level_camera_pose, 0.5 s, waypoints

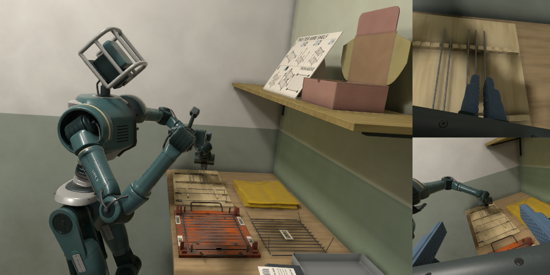R -28 249 1198, 11 9 99, 99 0 -12, 110. L 39 596 1925, 3 73 69, 100 1 -6, 8. Base. Camera 691, 2 21 98, 100 -9 0
R493562549511509599599500488110 L510649731503573569600501494008 B500500500

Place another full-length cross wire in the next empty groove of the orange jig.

L507651749491572569599501511009
